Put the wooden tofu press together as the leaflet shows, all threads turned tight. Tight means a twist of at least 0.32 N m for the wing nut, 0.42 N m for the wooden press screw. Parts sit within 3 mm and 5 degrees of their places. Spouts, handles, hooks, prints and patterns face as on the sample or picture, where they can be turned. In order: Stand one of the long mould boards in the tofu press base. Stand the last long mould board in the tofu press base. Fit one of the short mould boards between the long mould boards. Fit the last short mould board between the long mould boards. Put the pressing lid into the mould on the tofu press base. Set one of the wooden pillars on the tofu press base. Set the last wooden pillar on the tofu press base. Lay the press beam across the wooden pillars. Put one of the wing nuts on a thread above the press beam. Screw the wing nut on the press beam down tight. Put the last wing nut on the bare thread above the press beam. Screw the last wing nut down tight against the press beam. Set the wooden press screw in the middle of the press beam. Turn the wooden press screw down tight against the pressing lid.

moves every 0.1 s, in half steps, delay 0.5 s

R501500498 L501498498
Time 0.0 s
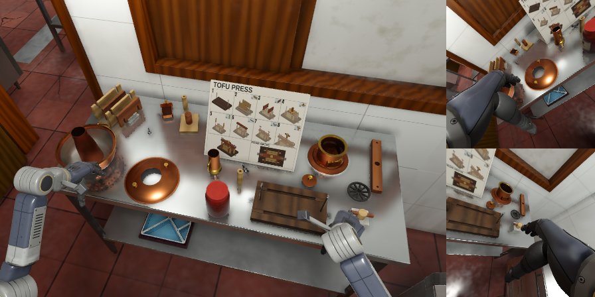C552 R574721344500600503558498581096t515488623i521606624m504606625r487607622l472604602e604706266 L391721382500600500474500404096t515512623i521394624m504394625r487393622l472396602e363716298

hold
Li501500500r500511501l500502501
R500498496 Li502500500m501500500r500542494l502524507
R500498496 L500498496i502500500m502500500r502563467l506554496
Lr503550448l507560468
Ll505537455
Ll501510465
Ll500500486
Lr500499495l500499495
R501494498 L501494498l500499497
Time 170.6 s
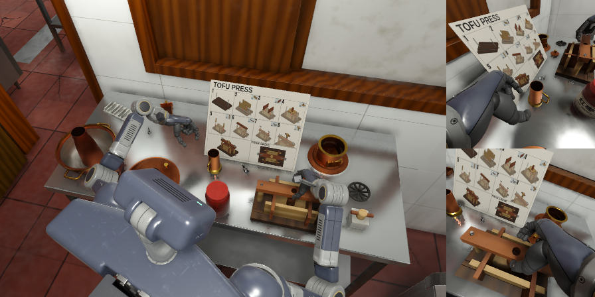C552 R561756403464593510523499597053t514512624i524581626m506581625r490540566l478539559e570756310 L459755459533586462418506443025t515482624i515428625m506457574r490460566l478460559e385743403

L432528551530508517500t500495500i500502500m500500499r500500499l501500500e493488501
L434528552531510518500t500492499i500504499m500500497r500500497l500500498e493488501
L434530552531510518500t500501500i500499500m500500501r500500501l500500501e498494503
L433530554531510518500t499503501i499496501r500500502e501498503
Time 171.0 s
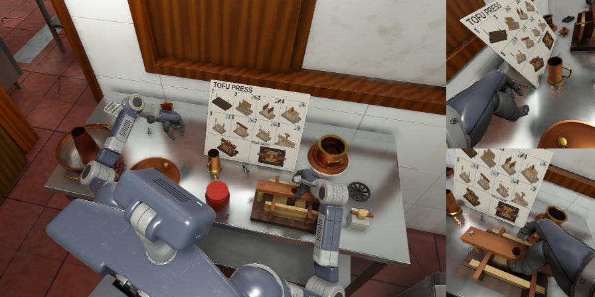C552 R561756403464593510523499597053t514512624i524581626m506581625r490540566l478539559e570756310 L443762472518596481413507450011t515472624i515435625m506457574r490460566l478460559e383740404

L433528554532510516500r500500502l500500502e501498503
L432530551531508515500t500501501e504498505
L436530549530508517500e508500507
L440532544528508516500e508500509
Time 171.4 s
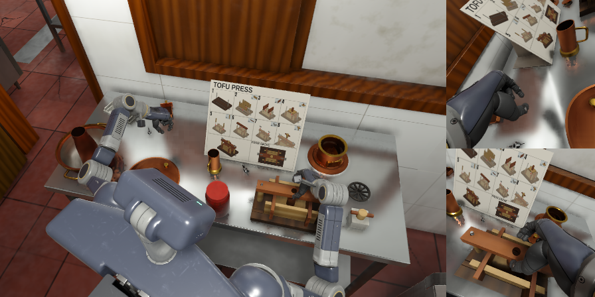C552 R561756403464593510523499597053t514512624i524581626m506581625r490540566l478539559e570756310 L428768485506600502409506458004t515468624i516440624m506457572r490460564l479461558e381738404

L455530534521506512500
L476528518512504507500
L493520505505502503500
L498508499
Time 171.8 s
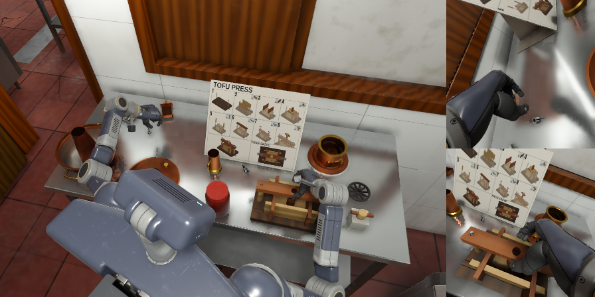C552 R561756403464593510523499597053t514512624i524581626m506581625r490540566l478539559e570756310 L412775498495597525406504466009t515470625i515437625m506457574r490460566l479461560e381737404

L501498498502500501500
L502498497
hold
hold
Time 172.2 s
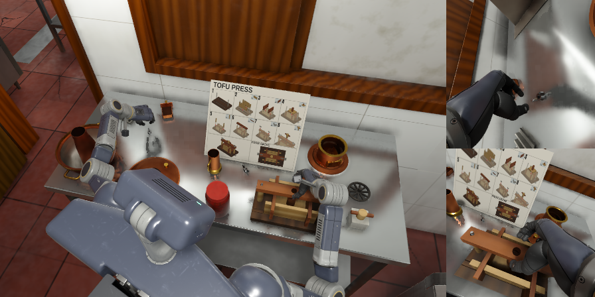C552 R561756403464593510523499597053t514512624i524581626m506581625r490540566l478539559e570756310 L402782506488591539404500471009t515470625i515436625m506457574r490460566l479461560e383738405

L500504496
L500512496
L500518496
L502522497
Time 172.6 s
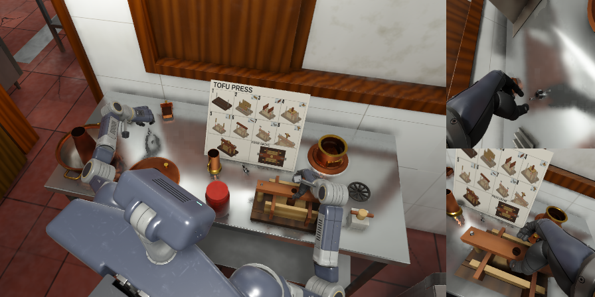C552 R561756403464593510523499597053t514512624i524581626m506581625r490540566l478539559e570756310 L402784507488591540404500471009t515470625i515436625m506457574r490460566l479461560e384739405

L501520498
L501514498
hold
hold
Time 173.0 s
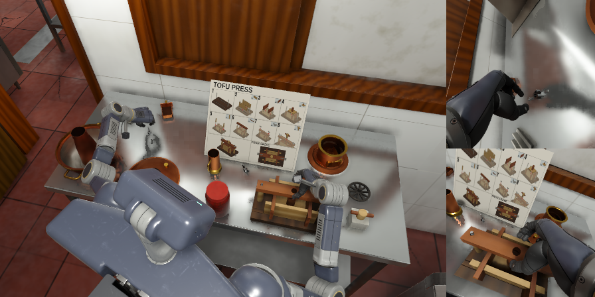C552 R561756403464593510523499597053t514512624i524581626m506581625r490540566l478539559e570756310 L402786507488591540404500471009t515470625i515436625m506457574r490460566l479461560e384740405

hold
hold
hold
hold
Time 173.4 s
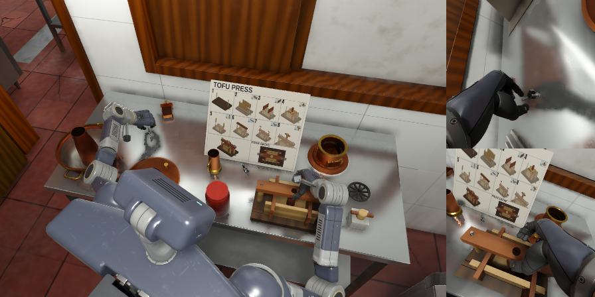C552 R561756403464593510523499597053t514512624i524581626m506581625r490540566l478539559e570756310 L402790507488591540404500471009t515470625i515436625m506457574r490460566l479461560e385741405

hold
Lt500493499i500504500
hold
Lt500494500i501505500
Lt500497500i501505500
Lt500497500i501505500
Lt500496500i500505500
Lt500496500i500505500
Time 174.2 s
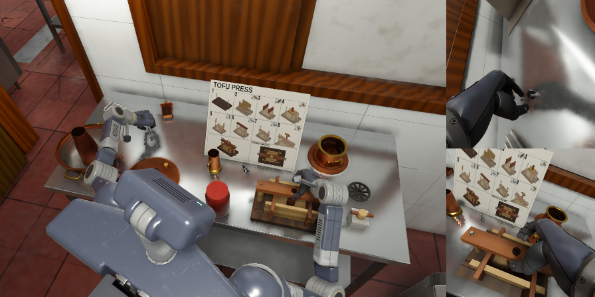C552 R561756403464593510523499597053t514512624i524581626m506581625r490540566l478539559e570756310 L402790507488591540404500471007t515469625i515437625m506457574r490460566l479461560e385741405

Lt500499499i500502499
Lt501495498i501506497m500500499r500500499l500500499
Lt501490496i502509496m500500497r500500497l501500497
Lt501489496i502510496
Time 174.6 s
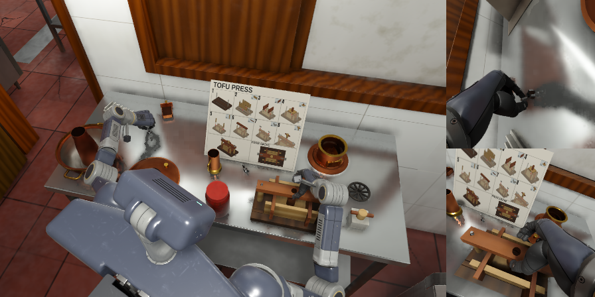C552 R561756403464593510523499597053t514512624i524581626m506581625r490540566l478539559e570756310 L402790507488591540404500471000t515462624i516443626m506457574r490460566l479461560e385741405

Lm500500497r500500497l501500497
Lm500500497r500500497
Lm500500497r500500497l500500498
Lm500500497r500500497l500500498
